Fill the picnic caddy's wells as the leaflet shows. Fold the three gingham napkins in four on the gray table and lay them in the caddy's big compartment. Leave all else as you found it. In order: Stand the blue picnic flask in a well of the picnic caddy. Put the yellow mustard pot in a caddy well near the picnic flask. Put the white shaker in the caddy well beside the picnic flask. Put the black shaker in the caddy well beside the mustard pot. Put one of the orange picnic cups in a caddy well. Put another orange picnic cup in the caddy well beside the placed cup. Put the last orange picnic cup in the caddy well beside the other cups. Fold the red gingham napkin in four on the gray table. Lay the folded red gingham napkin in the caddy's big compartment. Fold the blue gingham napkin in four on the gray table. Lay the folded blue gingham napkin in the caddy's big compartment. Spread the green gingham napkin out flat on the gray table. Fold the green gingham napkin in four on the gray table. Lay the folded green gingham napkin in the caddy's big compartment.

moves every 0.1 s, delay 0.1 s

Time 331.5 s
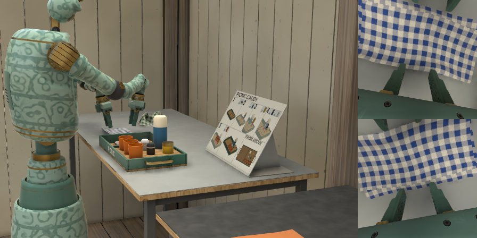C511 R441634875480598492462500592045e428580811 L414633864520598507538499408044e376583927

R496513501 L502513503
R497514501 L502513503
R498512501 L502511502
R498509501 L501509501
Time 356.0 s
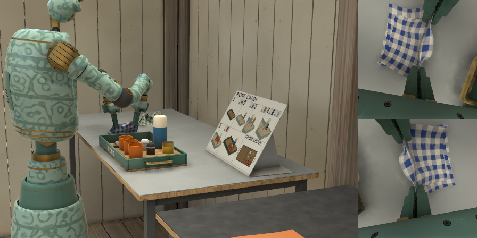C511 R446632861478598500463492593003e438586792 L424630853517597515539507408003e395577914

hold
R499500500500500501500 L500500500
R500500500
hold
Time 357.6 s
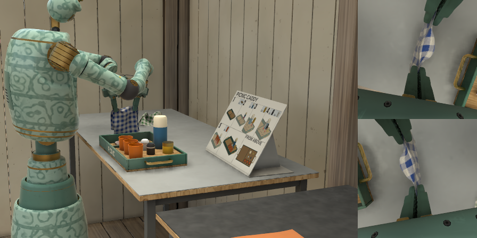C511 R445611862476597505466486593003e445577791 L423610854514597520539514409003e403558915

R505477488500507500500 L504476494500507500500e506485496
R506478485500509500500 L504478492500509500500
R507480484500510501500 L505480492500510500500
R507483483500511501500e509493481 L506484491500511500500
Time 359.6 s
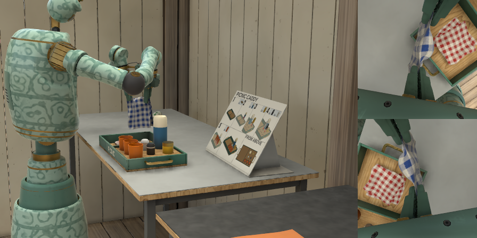C511 R464596817488597520556490582003e455564741 L444594830524597495448509415003e409568897

R507501473499515500500e491497474 L515500483499516499500
R507500474499515500500e491496476 L514500484499515498500
R505500476499514501500 L513501485499514498500
R503501479499512500500 L512501487499513499500e501504486
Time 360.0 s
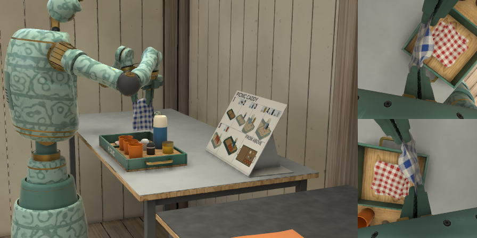C511 R467596806493598521573491567003e452563730 L451595823523597488430509430003e408575887

R504501482499511500500 L511501488499512499500e503497492
R503502485499510500500 L509501490499510499500
R502503487499510500500 L508502491499509499500
R501505488499509500500 L507504491499509499500
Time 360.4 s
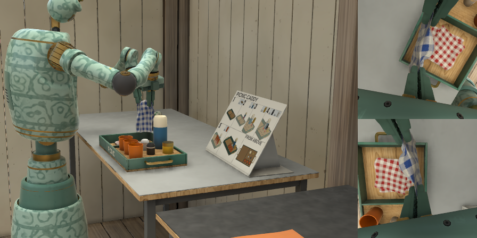C511 R469597799497598520583492555003e448562722 L456595818521596484419508442003e409575882

R501506489500509500500 L507506491499509499500
R501507489500508499500 L507507492499508499500
R501507490499507499500 L506508493499508500500
R500507492499506500500 L504507494500507500500
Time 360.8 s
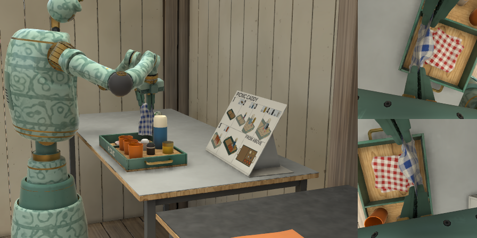C511 R470600794500598520589491544003e445561717 L459598815520596480412508453003e408577878

R500507493500506500500 L504507495500505499500
R500505495500504500500 L503505497500504499500
R500503497500503500500 L501502498
L501500499499501500500
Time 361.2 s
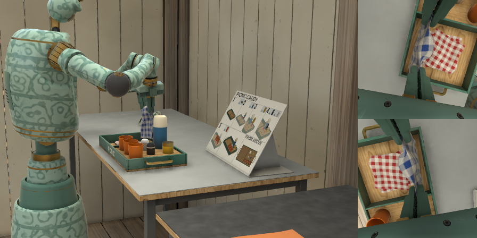C511 R470602791501598520592492537003e443562715 L461601813519596479409509460003e407578875

hold
hold
hold
hold
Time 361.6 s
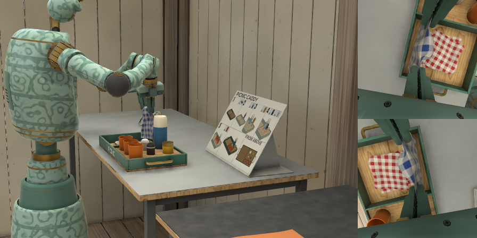C511 R470602791501598519593492536003e443562714 L461601813518596478409508460003e407579875

hold
hold
L499500500
hold
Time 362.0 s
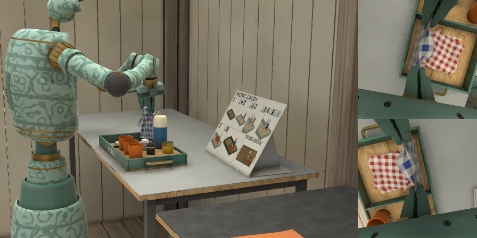C511 R470602791501598519593492536003e443562714 L461601813518596478409508460003e407579875

hold
hold
hold
hold
hold
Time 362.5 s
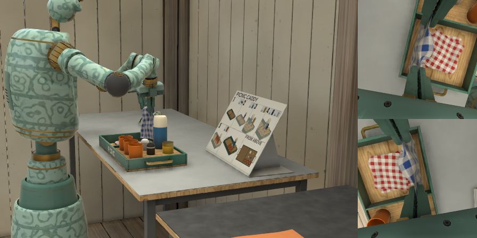C511 R470602791501598519593492536003e443562714 L461601813518596478409508460003e407579875

hold
R500503500 L500503500
R501508500 L501508500
R502514500500500499500 L502514500501500499500
R503518500 L503518500e493511496
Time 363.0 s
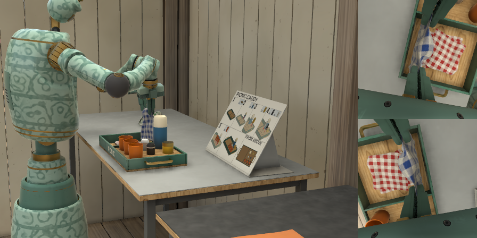C511 R470605791501598519593491536003e443563715 L461604813518596478409508460003e407579875

R502518500 L502518500
R501516500501500499500 L501516500500500499500
R499512500501501498500 L499512500500500498500
R497509499501501498500 L497509499501499498500
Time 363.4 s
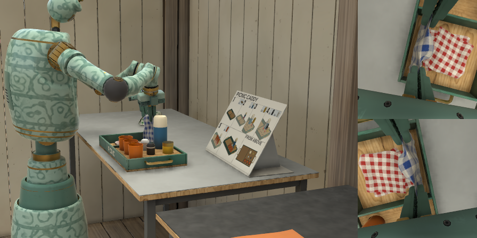C511 R471612791503598520593490536003e441566715 L462611813520596479409510460003e404583873

R494507498501500498500 L494507498501499498500
R492506497501500498500 L492506497501500498500
R490506496501501497500 L490506496501500498500
R490505496501501497500 L490506496501499498500
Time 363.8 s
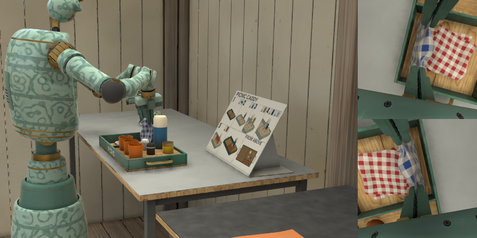C511 R469616790506597521593487536003e439567712 L460614812523595480410513459003e402586874

R490506496 L490506496501499498500
R490506496501500498500 L490506497501499497500
R489506496501501497500 L489506496501500497500
R489505495501501497500 L488506496501499497500
